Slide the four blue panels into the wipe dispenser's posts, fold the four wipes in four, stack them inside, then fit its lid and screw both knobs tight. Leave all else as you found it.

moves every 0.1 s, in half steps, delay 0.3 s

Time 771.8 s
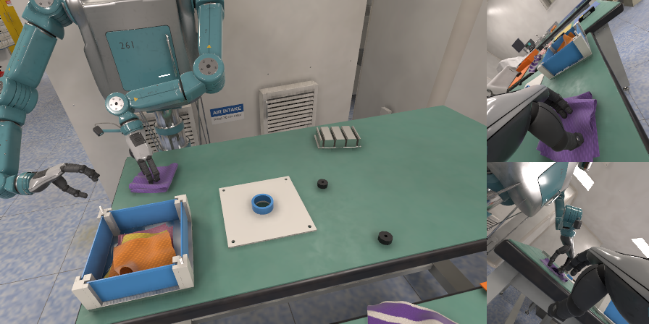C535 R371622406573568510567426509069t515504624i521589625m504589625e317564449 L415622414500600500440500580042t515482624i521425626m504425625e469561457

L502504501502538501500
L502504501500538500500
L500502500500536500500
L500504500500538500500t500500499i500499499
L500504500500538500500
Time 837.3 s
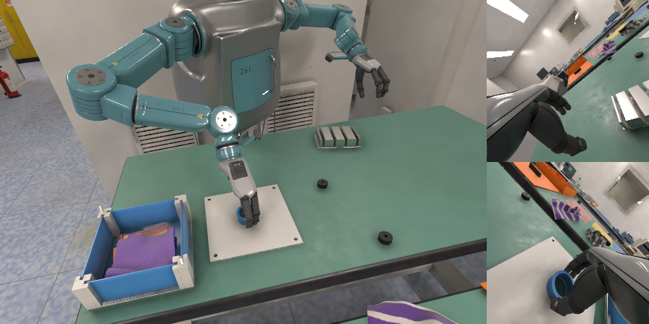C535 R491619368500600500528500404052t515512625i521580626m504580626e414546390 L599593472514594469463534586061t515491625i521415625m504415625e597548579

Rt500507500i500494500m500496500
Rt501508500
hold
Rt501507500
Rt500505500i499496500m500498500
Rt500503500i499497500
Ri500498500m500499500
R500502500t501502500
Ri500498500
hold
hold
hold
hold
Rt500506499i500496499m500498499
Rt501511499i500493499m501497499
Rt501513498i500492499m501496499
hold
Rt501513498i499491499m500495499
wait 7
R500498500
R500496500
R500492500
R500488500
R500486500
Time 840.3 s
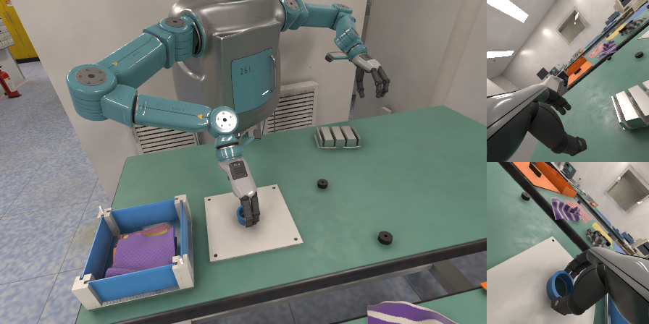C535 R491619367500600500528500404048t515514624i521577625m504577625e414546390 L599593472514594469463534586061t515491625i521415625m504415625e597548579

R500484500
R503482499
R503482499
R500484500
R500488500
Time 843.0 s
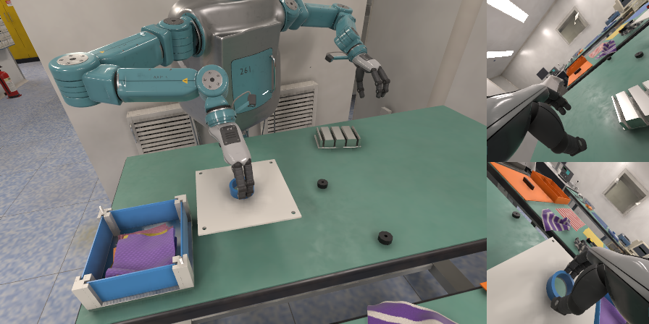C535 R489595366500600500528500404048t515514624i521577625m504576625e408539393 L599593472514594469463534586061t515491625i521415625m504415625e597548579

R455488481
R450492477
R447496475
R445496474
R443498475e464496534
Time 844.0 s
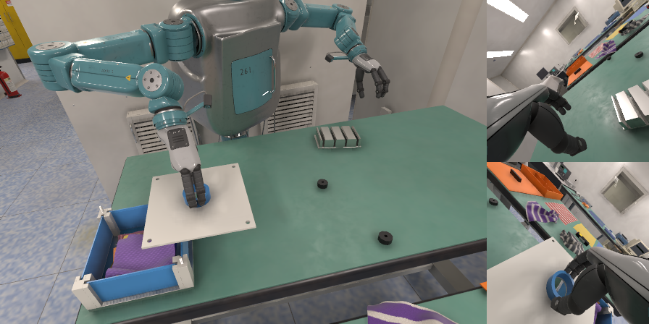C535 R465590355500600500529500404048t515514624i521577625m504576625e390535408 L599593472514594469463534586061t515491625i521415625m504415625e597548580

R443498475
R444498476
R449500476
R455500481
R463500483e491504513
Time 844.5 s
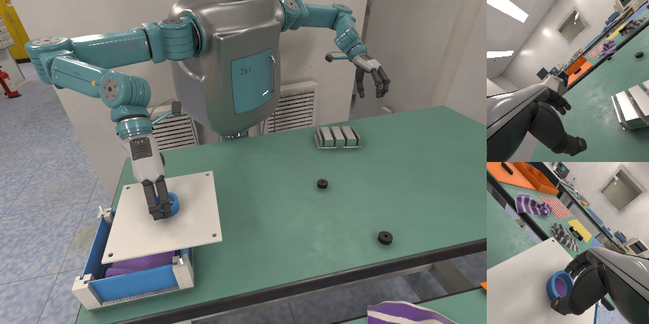C535 R449590349500600500529500404048t515514624i521577625m504576625e384533416 L599593472514594469463534586061t515491625i521415625m504415625e597548579

R470502488
R478504490500498500500
R483506494
R488506497
R492506497
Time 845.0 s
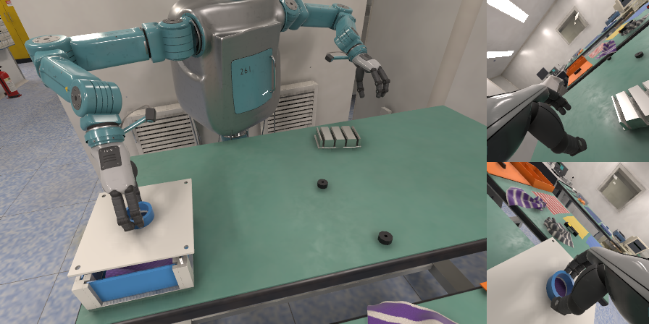C535 R438591343500600500529500404048t515514624i521577625m504576625e381533420 L599593472514594469463534586061t515491625i521415625m504415625e597548579

R497506498
R500504500
R502502501
hold
hold
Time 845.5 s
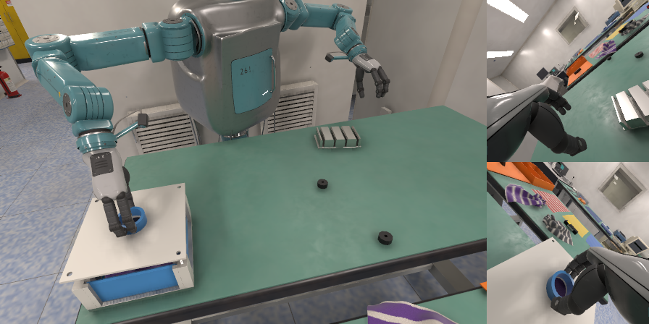C535 R435593342500600500530500405048t515514624i521577625m504576625e381533420 L599593472514594469463534586061t515491625i521415625m504415625e597548579

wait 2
R500500500
R500502500
R500504500498500499500
R500504500
R500504500
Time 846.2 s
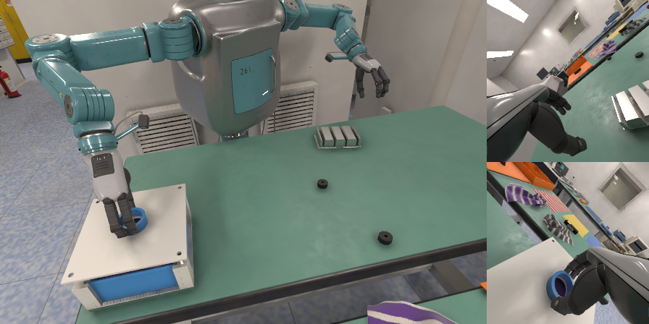C535 R435593342500600500530500405048t515514624i521577625m504576625e381533420 L599593472514594469463534586061t515491625i521415625m504415625e597548579

R500504500
R500504500
R500502500
R500502500
R500502500
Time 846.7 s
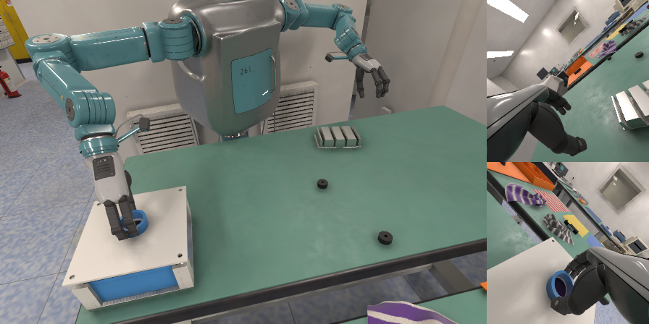C535 R435595342500600500530499405048t515514624i521577625m504576625e381533420 L599593472514594469463534586061t515491625i521415625m504415625e597548579

R500502500
R500502500
R502502501
R502502501
R499504502
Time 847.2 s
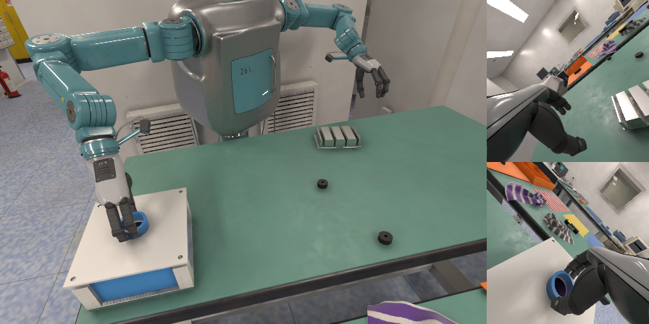C535 R435596342500600499530499405048t515514624i521577625m504576625e381533420 L599593472514594469463534586061t515491625i521415625m504415625e597548579

R499504502
R500502500
R500502500
hold
hold
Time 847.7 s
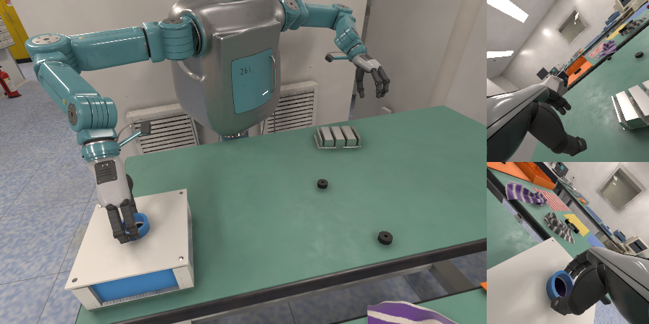C535 R435597342500600500530499405048t515514624i521577625m504576625e381533420 L599593472514594469463534586061t515491625i521415625m504415625e597548579

R500498500
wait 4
R500500500
R500502500
R500502500
R500502500t500512499i500491499
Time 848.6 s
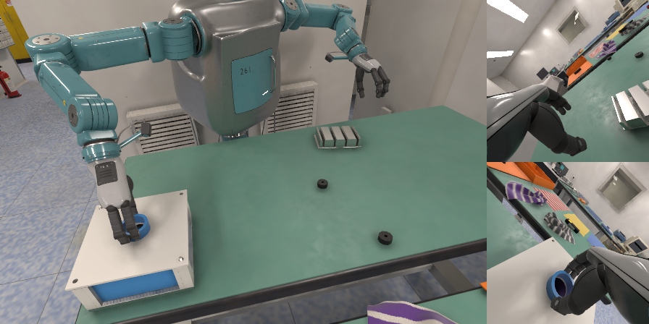C535 R435598342500600499530499405048t515514624i521577625m504576625e381533420 L599593472514594469463534586061t515491625i521415625m504415625e597548579

R500502500501502498500
R500502500
R500502500
hold
R500502500
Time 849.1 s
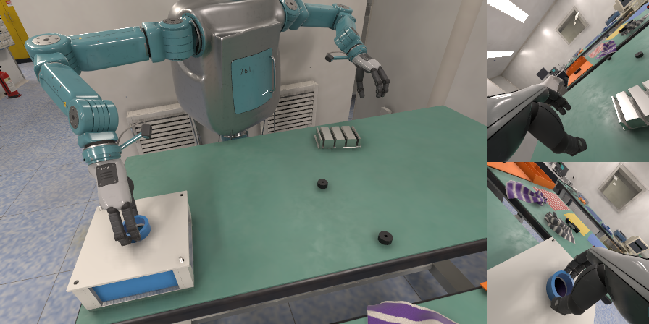C535 R435599342501600500530500405048t515514624i521577625m504576625e381533419 L599593472514594469463534586061t515491625i521415625m504415625e597548579

hold
R500502500
R499502502
R499504502
hold
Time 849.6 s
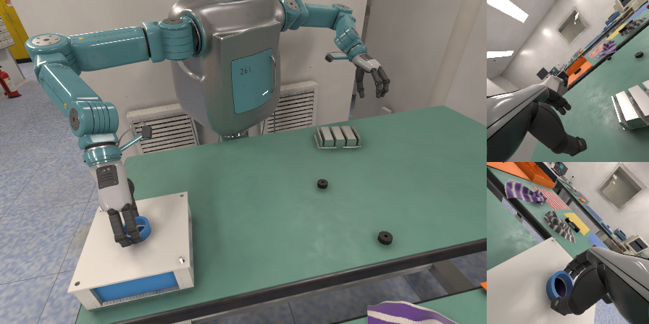C535 R435600342501600500529499404048t515513624i522577625m504576625e381533419 L599593472514594469463534586061t515491625i521415625m504415625e597548579

R500506500
R500508500
R500498500
hold
R500500500
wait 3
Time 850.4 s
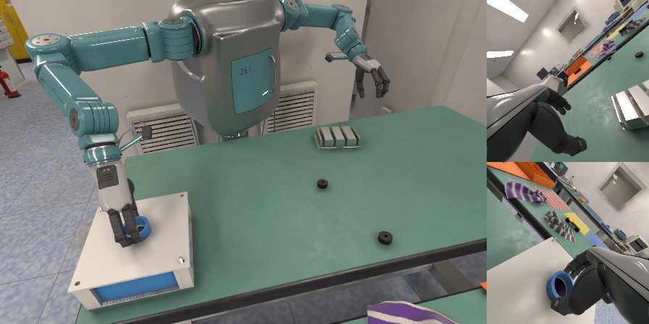C535 R435600342501600500529500404048t515513624i522577625m504576625e381533419 L599593472514594469463534586061t515491625i521415625m504415625e597548579

R500502500t501512499i500493499
Rt501505500i500497500m500498500
Rt500499500i500501500m500501500
Rt500499500
Rt500498500i500502500m500502500
R499500502t500498500i500502500m500502500
Rt500496500i500504500m500504500
Rt500492500i500509500m500510500
Rt500495500
Ri499506500m500507500
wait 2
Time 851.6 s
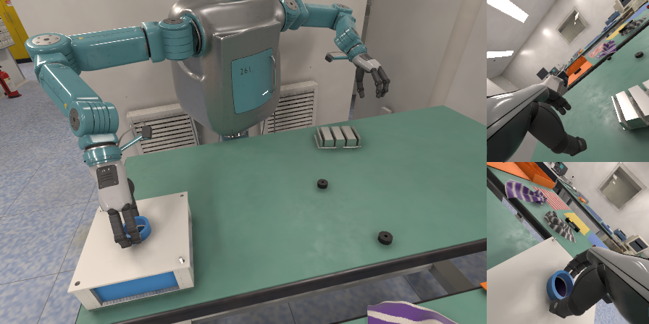C535 R435600342501600500529500404059t515508625i522583626m504582625e381533419 L599593472514594469463534586061t515491625i521415625m504415625e597548579

R500498500
R500494500
R500488500
R500480500
R500472500499498502500
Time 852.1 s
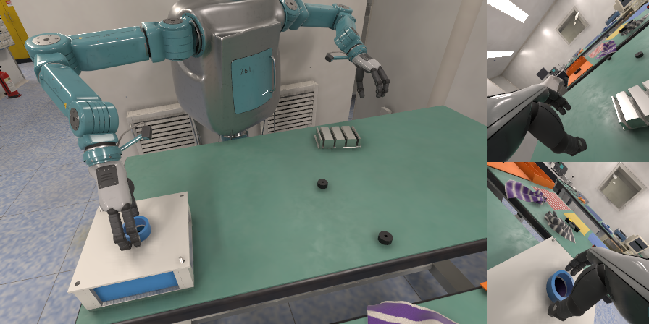C535 R435599342501600500529500404068t515505625i521589626m504589625e381533419 L599593472514594469463534586061t515491625i521415625m504415625e597548579

R506468502
R515466507
R513474506
hold
hold
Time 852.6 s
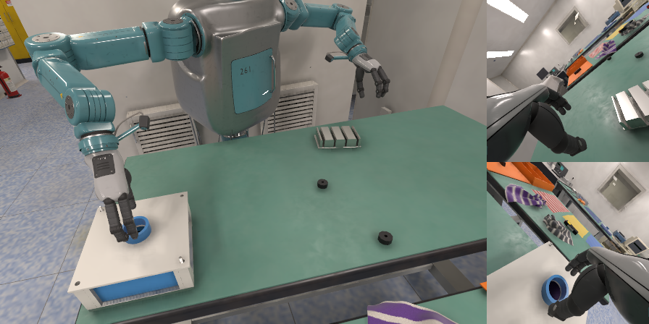C535 R436593343500600499530499405069t515505625i521589626m504589625e381533420 L599593472514594469463534586061t515491625i521415625m504415625e597548579

hold
R527488513t500503500i500497500m500496500
R555476526502500501500t500509500i500492500m500490500
R574474536t500501500i501500500m500499500
R584482540t501505500i500498500m500499500
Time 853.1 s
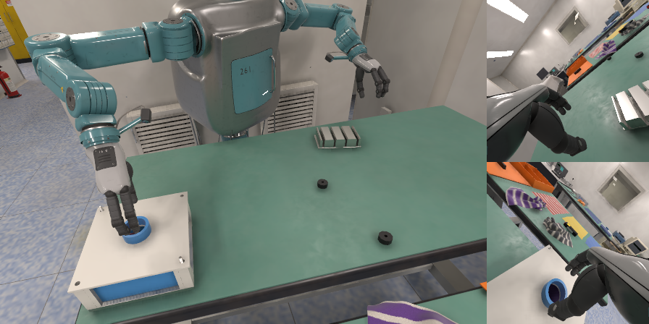C535 R437590343500600500530499405068t515505625i521589626m504589625e381532420 L599593472514594469463534586061t515491625i521415625m504415625e597548579

R590492544t500502500i500497500m500497500
R593500544t500504500i500496500
R595508545t500504500i500496500m500495500
R595512545t500504500i500496500m500497500
R595514545500498500500m500499500
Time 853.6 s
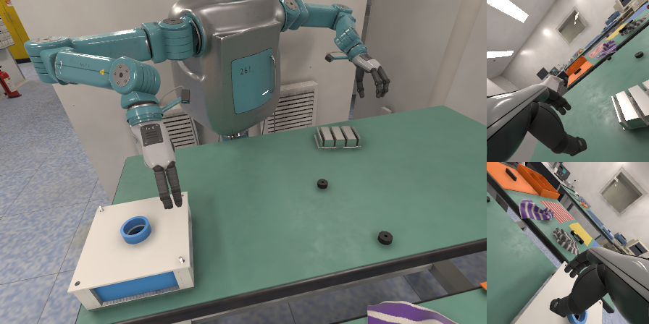C535 R458586354500600500530500405056t515511625i521583626m504582625e385533413 L599593472514594469463534586061t515491625i521415625m504415625e597548579

R593514544t500501500m500499500
R593514544t500502500i500498500m500498500
R593514544t500501500i500499500m500499500e586512444
R595514545
R595512545500498500500m500501500
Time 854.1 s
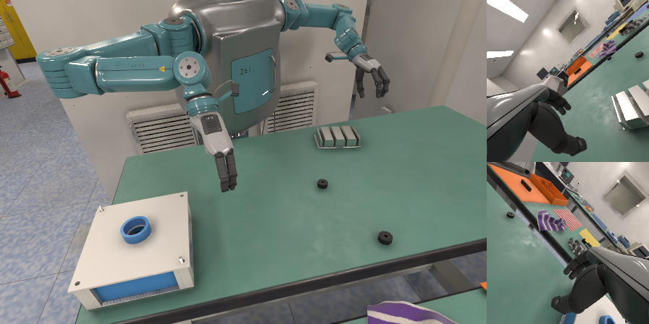C535 R483589365500600500531500405048t515515625i521578626m504578625e400537398 L599593472514594469463534586061t515491625i521415625m504415625e597548579

R594516546
R593514544
R592514543
R589516543
R580520538e592514498
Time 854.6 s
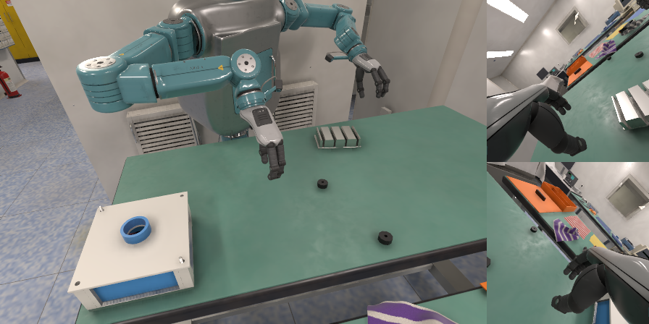C535 R509593377500600500531500405046t515516625i521577626m504578625e426541385 L599593472514594469463534586061t515491625i521415625m504415625e597548579

R572522532e582510503
R561526527
R551530524
R545532522
R542532520
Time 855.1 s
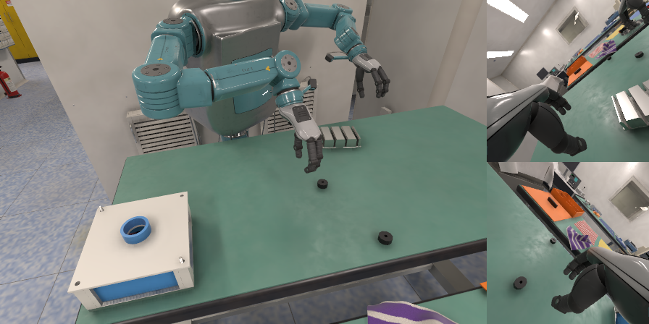C535 R530598387500600500531500405046t515516625i521577626m504578625e452545383 L599593472514594469463534586061t515491625i521415625m504415625e597548579

R535530516
R527530513
R518526509
R511522505
R505516503
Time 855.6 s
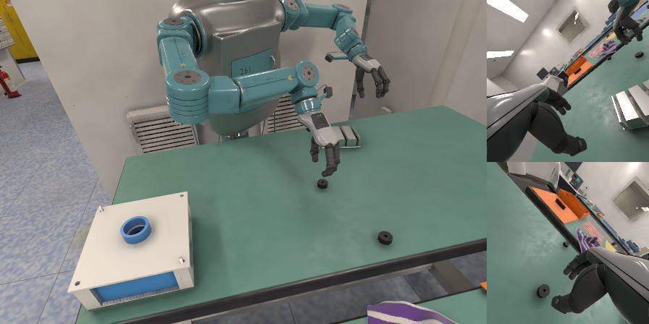C535 R541606392500600500531500405046t515516625i521577626m504578625e466551386 L599593472514594469463534586061t515491625i521415625m504415625e597548579

R500510500
hold
hold
R500500500
hold
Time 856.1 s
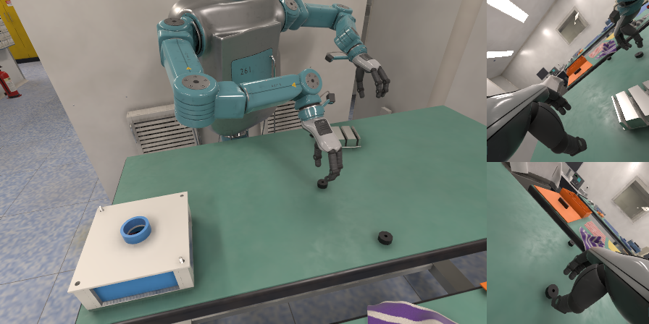C535 R543610393500600500531500405046t515516625i521577626m504578625e468554387 L599593472514594469463534586061t515491625i521415625m504415625e597548579

hold
Rt500497500i500504500m500495498
Rt500488501i498511501m501479487
Rt500479500i496521500m501471472
Rt500477499i495521499m502472458
Rm501486464
Rt500490498i498506498m501495481
Ri499504499m501498493
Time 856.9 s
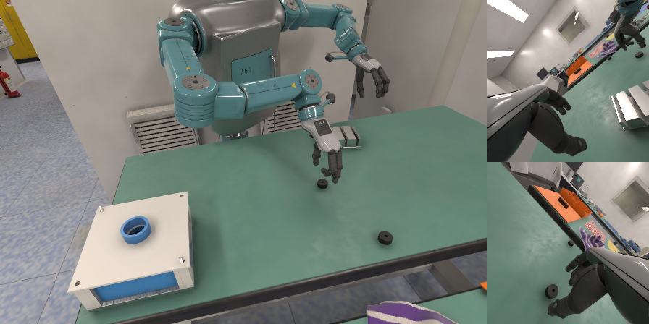C535 R543610393500600500531500405056t515501625i518594627m505553605e468554387 L599593472514594469463534586061t515491625i521415625m504415625e597548579

Rm500500496
hold
Ri500501500
hold
Rt500503501
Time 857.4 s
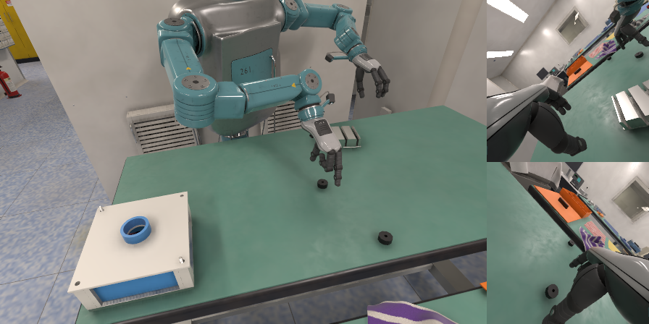C535 R543610393500600500531500405071t515488623i515605624m506543575e468554387 L599593472514594469463534586061t515491625i521415625m504415625e597548579

R500502500t500511502i500494502
R500504500t500516501i500489501
R500506500500498500500i500488501
R500510500t500509500i500489500
R501512498t500510500i500489500e500498500
R501516498t500514500i500488500
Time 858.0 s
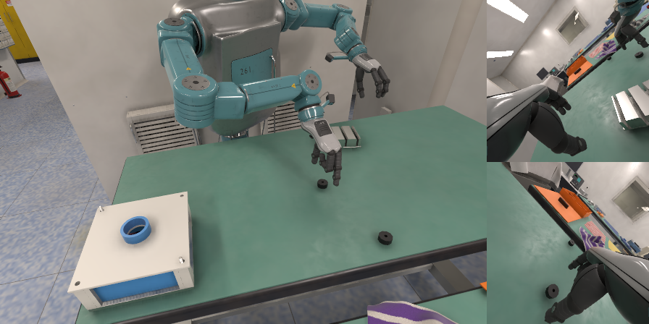C535 R543611393500600500532500405055t515500625i515596626m506544574e468554387 L599593472514594469463534586061t515491625i521415625m504415625e597548579

R500516500500498500500t500512500i500489500
R500516500t500500499i499500500
R498514499500498500500t500503500i500496500m500500499
R500514500t500499500i500497500m501500500
R500514500t500503500
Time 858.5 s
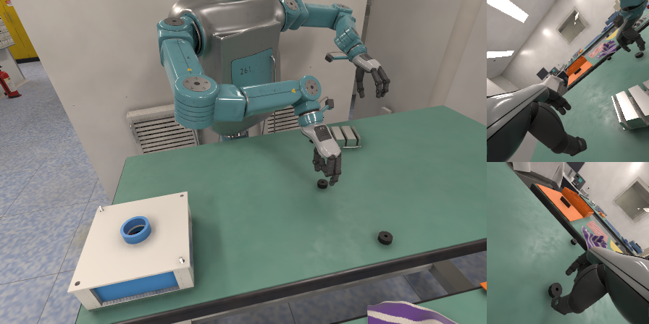C535 R543615393500600500533500406030t515516625i516580626m506544574e468555388 L599593472514594469463534586061t515491625i521415625m504415625e597548579

R500512500i500497500
R500510500t500507499i500493499m500500498
R500510500t500501500i500498500m499500500
R500510500t500505499i500494499m499500499
R500508500t500499500i500502500m500500501
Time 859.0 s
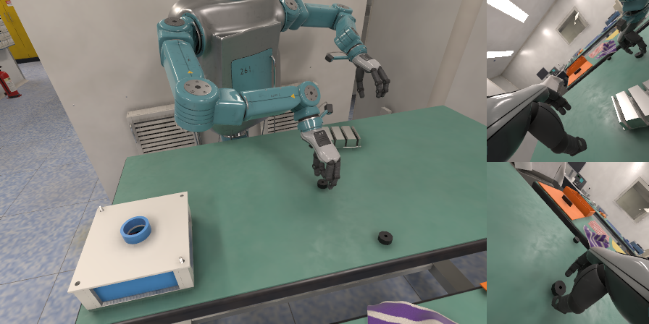C535 R543618393500600500534500406028t515517624i515576626m507544574e468557388 L599593472514594469463534586061t515491625i521415625m504415625e597548579

R500506500m500500501
R500504500
R500504500
hold
R500500500
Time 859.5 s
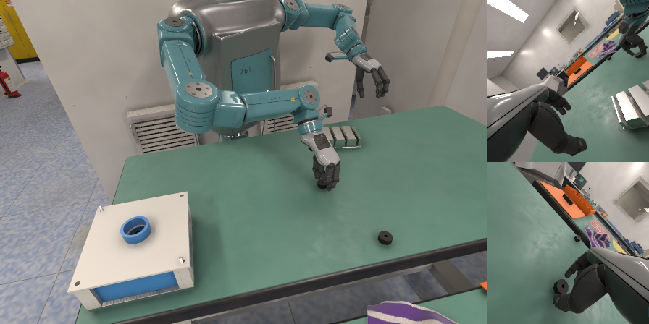C535 R543620393500600500534500406024t515520624i515574625m506544574e468558389 L599593472514594469463534586061t515491625i521415625m504415625e597548579

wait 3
Rt500505500i500495500
Rt500511500i500489500
R499500502t500511500i500489500
Rt500510500i500489500
R500500500t500499500i500499499
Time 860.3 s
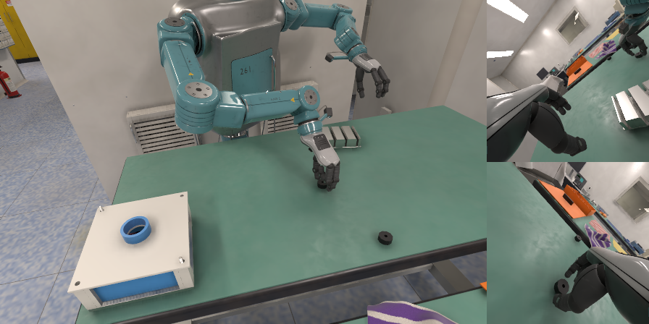C535 R543620393500600500534500406021t515521624i515572625m506544574e468558389 L599593472514594469463534586061t515491625i521415625m504415625e597548579

Rt501502499i501495498m500500498
Rt501505498i501494497m500500497
Rt501509498i501492498
Ri500493499m500500497
Rm500500497
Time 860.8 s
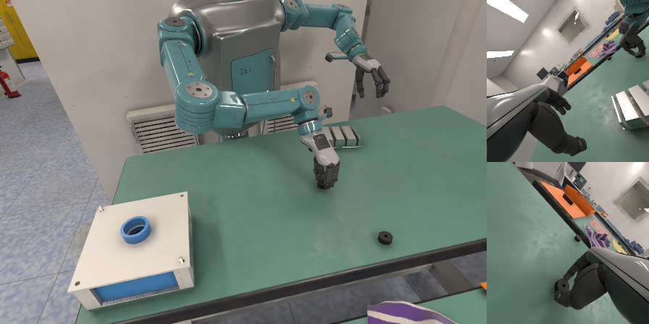C535 R543620393500600500534500406014t515526624i516565625m506544573e468558389 L599593472514594469463534586061t515491625i521415625m504415625e597548579

Rm500500497
Ri501493498m500500497
hold
Rm500500497
hold
Rt500507498m500500497
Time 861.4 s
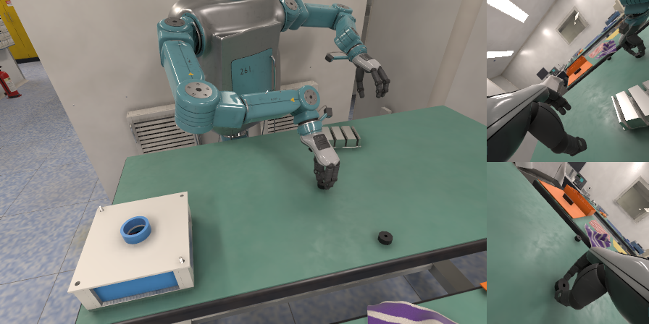C535 R543620393500600500534500406012t515527624i515565625m506544568e468558389 L599593472514594469463534586061t515491625i521415625m504415625e597548579

hold
hold
R500496500m500501498
R500490500
R500482500
R497476501
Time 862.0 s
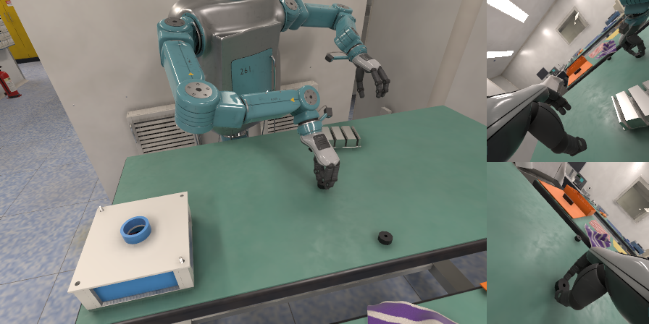C535 R543620393500600500534500406012t515527624i515565625m506544564e468558389 L599593472514594469463534586061t515491625i521415625m504415625e597548579

R491468499
R482460495e482476488
R465452492500502500500e466468483
R451444487
R437440483500502500500
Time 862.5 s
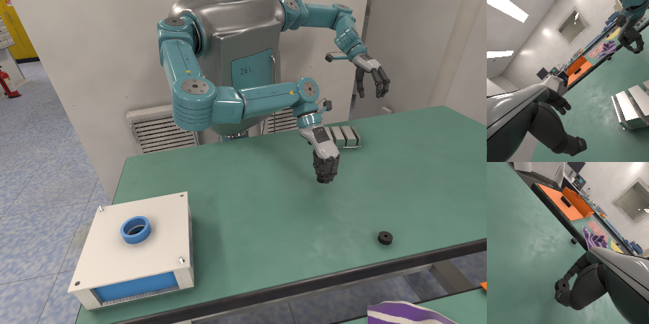C535 R542614393500600500534500406013t515527624i515565625m506545562e467556388 L599593472514594469463534586061t515491625i521415625m504415625e597548579

R427438481
R420444479500502500500
R414454478
R408466476e396470502
R404474476e394472513
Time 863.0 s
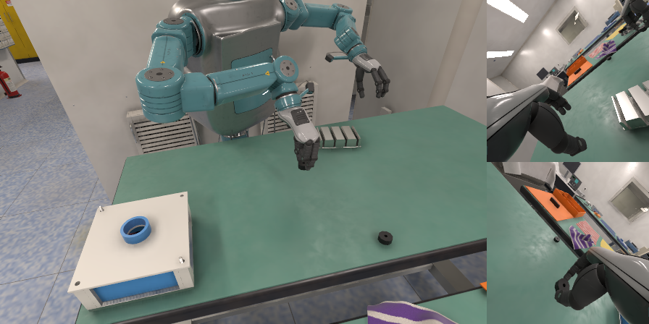C535 R526599389501600500532500405013t515527624i515565625m506545562e453548383 L599593472514594469463534586061t515491625i521415625m504415625e597548579

R402482475502502501500t499507499e388478523
R402486475
R402486475
R399486475
R400486474500502500500
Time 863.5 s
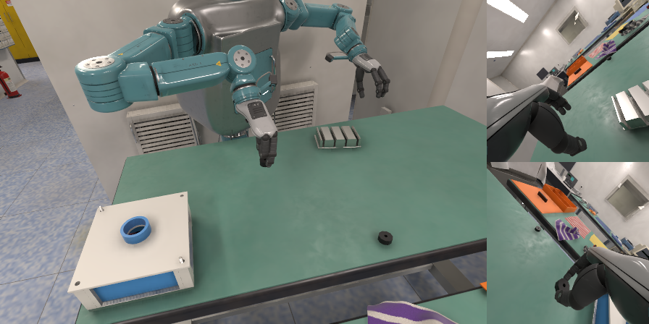C535 R502591382501600500531500405013t515527624i515565625m506545562e425541385 L599593472514594469463534586061t515491625i521415625m504415625e597548580

R400488474
R399492475
R399494475e419484593
R401496476500502500500e429488595
R400500478e440488597
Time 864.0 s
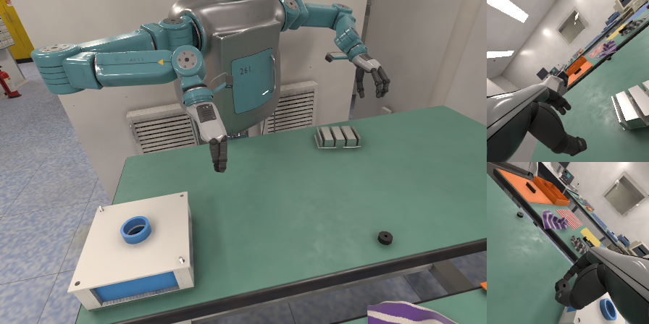C535 R475588376501600500530500405013t514527624i515565625m506545562e396536402 L599593472514594469463534586061t515491625i521415625m504415625e597548580

R398504477e452484593
R398504477499502502500e460484588
R398502477e469486580
R398502477e482486569
R399504475e485486560
